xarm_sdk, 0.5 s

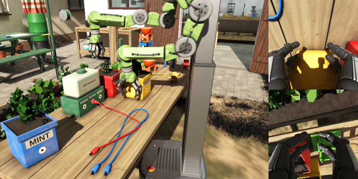R 570 -133 195, -3 1 -100, -42 -91 0, 26, tips 18 -21 147, 18 21 146, -18 21 147, -18 -22 147. L 277 143 53, -6 -20 -98, 96 -26 0, 70, tips 18 43 146, 18 -43 147, -18 -43 147, -18 43 147. Base. Camera 37 1239 542, 18 -91 -38, -98 -19 -1
right.set_servo_cartesian([570.2, -133.4, 195.2, -179.9, 1.7, -24.9])
right.set_gripper_position(177)
right.move_thumb(18.4, -21.3, 146.9)
right.move_index(18.4, 20.9, 146.4)
right.move_middle(-18.4, 21.3, 146.9)
right.move_ring(-18.4, -21.6, 146.7)
left.set_servo_cartesian([277.1, 142.6, 52.6, -179.7, 12.2, 74.8])
left.set_gripper_position(470)
left.move_thumb(18.3, 42.9, 146.4)
left.move_index(18.4, -42.9, 147.0)
left.move_middle(-18.4, -42.8, 146.6)
left.move_ring(-18.4, 42.9, 146.8)
base.move(0.0, 0.0, 0.0)

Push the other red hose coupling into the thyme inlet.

right.set_servo_cartesian([570.2, -133.6, 195.1, -179.9, 1.7, -24.9])
right.set_gripper_position(178)
right.move_thumb(18.4, -21.2, 146.9)
right.move_index(18.4, 21.2, 146.4)
right.move_middle(-18.4, 21.2, 146.9)
right.move_ring(-18.4, -22.3, 146.7)
left.set_servo_cartesian([276.6, 137.9, 42.1, -179.9, 12.1, 74.8])
left.set_gripper_position(473)
left.move_thumb(18.3, 43.0, 146.4)
left.move_index(18.4, -43.2, 147.0)
left.move_middle(-18.4, -42.9, 146.6)
left.move_ring(-18.4, 43.2, 146.9)
base.move(-0.1, -0.1, 0.0)
